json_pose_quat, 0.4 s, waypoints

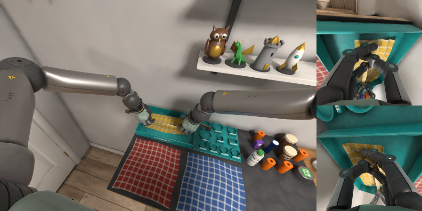R 620 28 41, 33 21 -92, -94 7 -32, 0, tips 0 0 143, 23 -8 143, 0 12 150, -23 -6 143. L 605 231 43, 34 -21 -92, 94 8 33, 0, tips 0 -3 142, 23 8 142, 0 -15 150, -23 8 143. Base. Camera 135 27 650, 69 22 -69, 31 -95 0
{"right": {"position": [0.620, 0.028, 0.041], "rotation": [0.195, -0.681, 0.704, -0.038], "gripper": 0.000, "thumb": [0.000, 0.000, 0.143], "index": [0.023, -0.008, 0.143], "middle": [0.000, 0.012, 0.150], "ring": [-0.023, -0.006, 0.143]}, "left": {"position": [0.605, 0.231, 0.043], "rotation": [0.197, 0.678, 0.707, 0.043], "gripper": 0.000, "thumb": [0.000, -0.003, 0.142], "index": [0.023, 0.008, 0.142], "middle": [0.000, -0.015, 0.150], "ring": [-0.023, 0.008, 0.143]}, "base": [0.000, 0.000, 0.000]}

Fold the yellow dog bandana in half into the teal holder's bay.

{"right": {"position": [0.609, 0.025, 0.036], "rotation": [0.160, -0.690, 0.704, -0.043], "thumb": [0.000, 0.011, 0.136], "middle": [0.000, -0.006, 0.142], "ring": [-0.023, -0.005, 0.143]}, "left": {"position": [0.596, 0.232, 0.037], "rotation": [0.165, 0.687, 0.706, 0.048], "thumb": [0.000, -0.012, 0.137], "index": [0.023, 0.008, 0.143], "middle": [0.000, 0.004, 0.142], "ring": [-0.023, 0.008, 0.142]}}
